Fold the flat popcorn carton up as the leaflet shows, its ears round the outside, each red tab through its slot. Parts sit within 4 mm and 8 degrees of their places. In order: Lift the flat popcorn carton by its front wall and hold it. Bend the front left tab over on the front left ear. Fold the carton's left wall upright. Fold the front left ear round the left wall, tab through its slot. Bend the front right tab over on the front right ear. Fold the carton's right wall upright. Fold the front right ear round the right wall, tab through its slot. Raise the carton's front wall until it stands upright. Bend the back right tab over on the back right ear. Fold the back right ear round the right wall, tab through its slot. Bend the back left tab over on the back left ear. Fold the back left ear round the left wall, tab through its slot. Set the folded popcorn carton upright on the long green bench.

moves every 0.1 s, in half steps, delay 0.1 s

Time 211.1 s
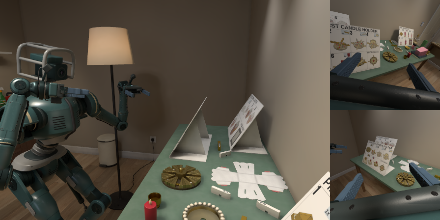C513 R422530462587518546549478415110e366585401 L465546566564518425425494434110e417608623

hold
E504510
E512535
E524568
E533594
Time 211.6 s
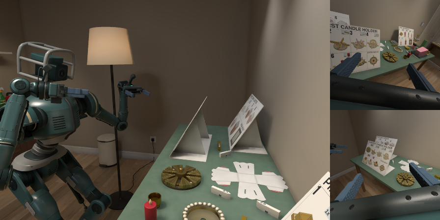C513 R422530462587518546549478416110e366585401 L465546566564518425425494434110e417608623

E536602
E531588
E520557
hold
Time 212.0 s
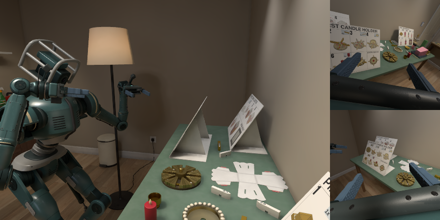C513 R422530462587518546549478416110e366585401 L465546566564518425425494434110e417608623

hold
hold
hold
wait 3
R500492500e500492500 L500492500e500492500
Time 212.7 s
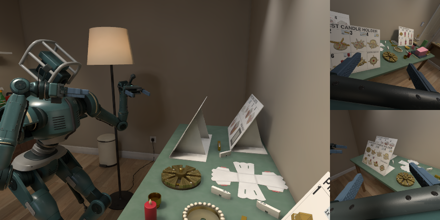C513 R422530462587518546549478416110e366585401 L465546566564518425425494434110e417608623

R500480500e500480500 L500480500e500480500
R500464500e500466500 L500464500e500466500
R500454500e502454500 L500454500e502454502
R500448500e504446499 L500446500e505446505
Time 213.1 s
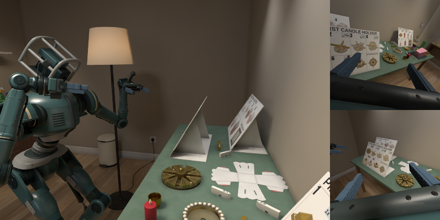C513 R422522462587518546549478416110e366578401 L465539566564518425425494434110e417601623

R500450500e504450499 L500450500e505450505
R500454500e502454500 L500456500e502456502
R500460500e500460500 L500460500e500460500
R500462500e498462500 L500460500e500460498
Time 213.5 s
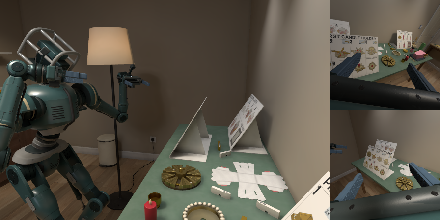C513 R422512462587518546549478416110e367568401 L465529566564519425425494434110e418591624

R500460500e498460500 L500460500e500460500
R500460500e500460500 L500462500e498462498
R500460500e500460500 L500460500e498460498
R500458500e498460500 L500458500e498460498
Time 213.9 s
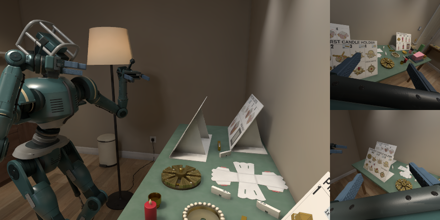C513 R422504462587518546549478416110e367559401 L465520566564518425425494434110e418582624

R500464500e496464501 L500464500e495464495
R500476500e494476501 L500478500e493478493
hold
L500498500
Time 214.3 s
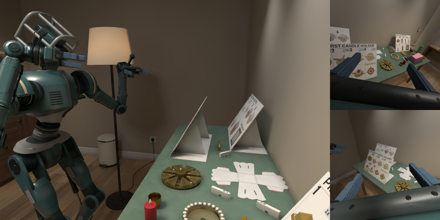C513 R422498462587518546549478415110e366554401 L465515566564519425425494434110e416577623

hold
hold
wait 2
B502498500
B506494501
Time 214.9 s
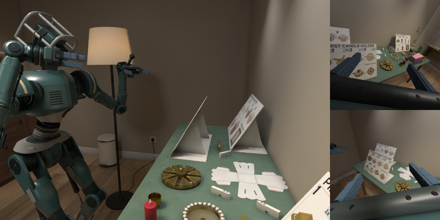C513 R422498462587518546549478416110e366554401 L465515566564518425425494434110e417577623

B511490502
B516486503
B520483503
B523479504
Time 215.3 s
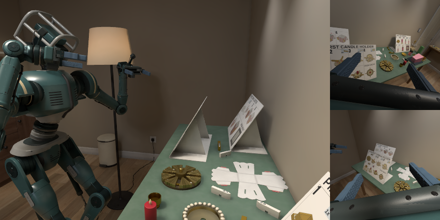C513 R426498456587518546549478416110e371554393 L468515561564518426425494434110e420577616

B527476505
B530473506
B533471506
B536468506
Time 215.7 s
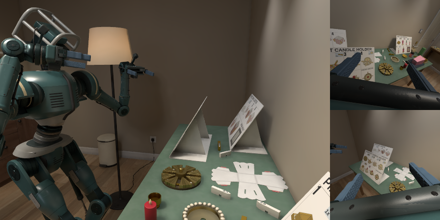C513 R434498443586518547550478417110e381554379 L475515548565518427426494433110e427577602

B538466506
B540464507
B542463507
B543462508
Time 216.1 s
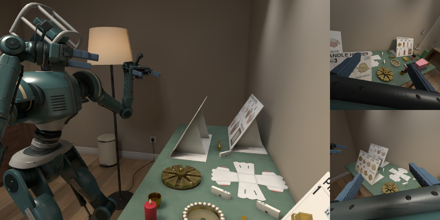C513 R445498428585518549552478417110e391554365 L484515534567518428427494432110e434577589

B544462508
B544461508
B544461507
B543462507
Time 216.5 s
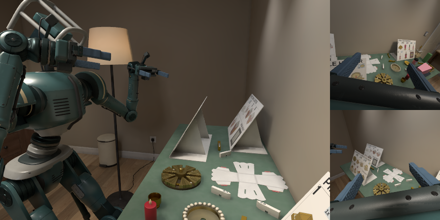C513 R461498406584518551554478419110e411554339 L497515513568518430429494430110e447577564

B542463507
B541464507
B539465507
B536468507
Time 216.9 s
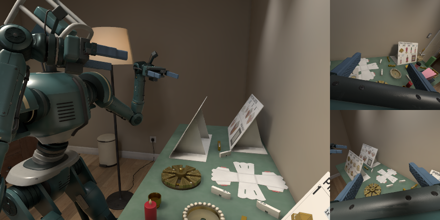C513 R476498387583518553556478420110e427554320 L509515495570519431431494428110e458577546

B533470506
B531473505
B528475505
B524479504
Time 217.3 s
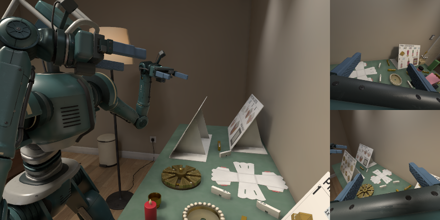C513 R487498373582518554557478421110e439554306 L519515481571519432432494427110e466577532

B520482504
B516486503
B512489502
B507493501
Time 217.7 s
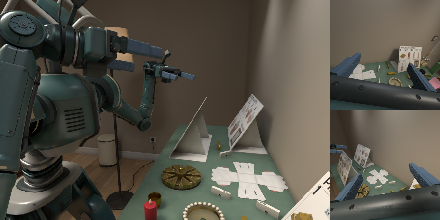C513 R494498365581518555558478422110e445554298 L524515473572519433433494426110e471577524

hold
hold
hold
hold
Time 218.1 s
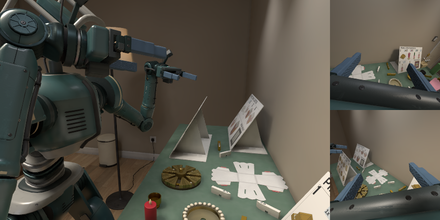C513 R494498364581518555558478422110e446554297 L525515472572518433433494426110e471577524

hold
R506508510498498500460 L508510496502498504482
R515516526494498500460 L518522492504498508500
R525532545490496498460 L532540483510496516500
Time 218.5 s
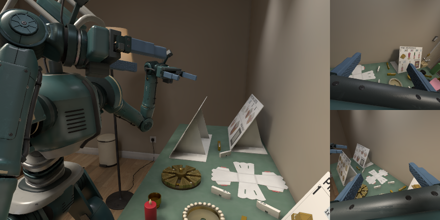C513 R495499365581518556558477422106e446554297 L525515472572520434433494426107e471577524

R533544563486494498460 L543556477515492524500
R540554573484494498460 L549564471515490528500
R540556577484492498500 L551568471515492528500
R538558577484492498500 L551568471517492528500
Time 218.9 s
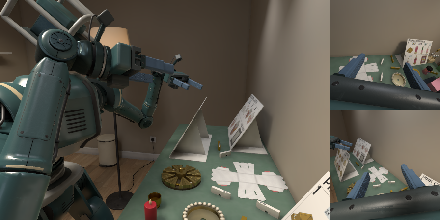C513 R503509379579523557561468428065e454557304 L535528466570539441439490421092e472571528

R536558579484492498500 L551568471517490528500
R534560579484494498500 L551568473517490528500e542476483
R532560577484494498500 L549568473517492528500
R532562575484492498500 L549566473517492528500
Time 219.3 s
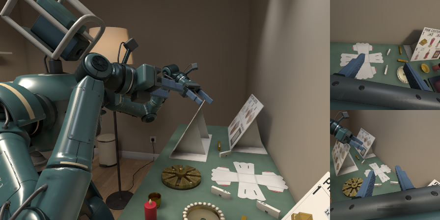C513 R510522396576529558564459435048e463560314 L547542461564560451447488416092e480565525

R532562575482492498500 L547566475517490528500
R534564575482492498500 L545566477517490528500
R534564575484492498500 L546568481515490528500
R534566573484492498500 L544570485515492528500
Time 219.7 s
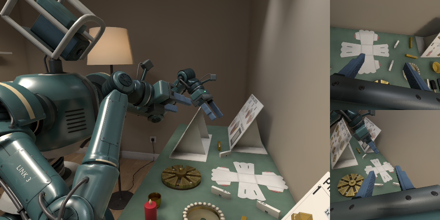C513 R517535412573535558567450445048e469563324 L557557455552577464455488411092e490564516

R536566571482492498500 L542572489517492528500
R536570567482494498500 L540576493517490528500
R533574563484494498500 L538578497517490526500
R531578559484492498500 L534580501517490526500
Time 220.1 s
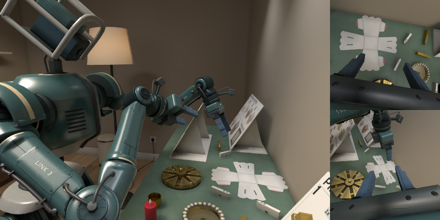C513 R524550428571542557569443456048e472566335 L566573453536590476464490407092e497563506

R531580557484492498500 L532582505517492528500
R533584553484492498500 L530584513517492528500
R531586549482492500500 L528584521517490528500
R529590543482492500500 L527582525517490526500
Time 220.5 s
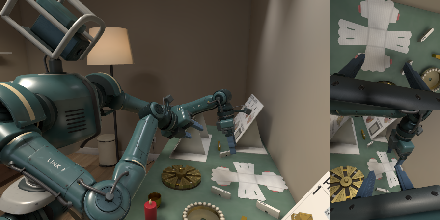C513 R531567440568548555571437467048e474569343 L573591455517598489472494404092e503561496

R529590539484494498500 L523574523515492524500
R527590533484494498500 L514556520512494518500
R525584529486494498500 L510536514508496510500
R517564522490494498500 L504518508504498504500
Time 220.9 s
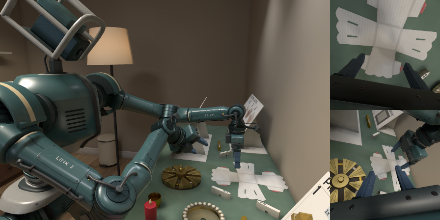C513 R537586448566554552571433479048e474571351 L577605460501600499477500403092e506558486

R510540516492496500500
R506518506
R502504502
hold
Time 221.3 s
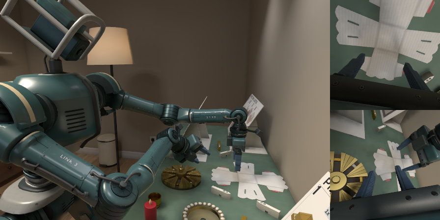C513 R539594451565556551572432484048e474572354 L577606460500600500478500403092e506558486

hold
R508510504 L500512500498498498500
R518524508 L496526498498500494500e488528508
R522530511 L494544496498500490500
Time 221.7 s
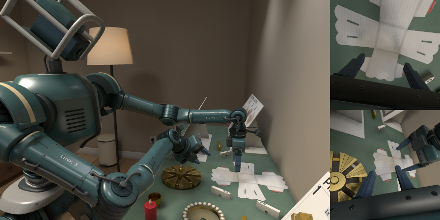C513 R541597452565556551572432484048e474572355 L577609460502600500478500402092e505560487

R520528512 L492552496496500486500
R518528512 L494544496
R520530510 L496532498498500494500
R520528510 L500524496
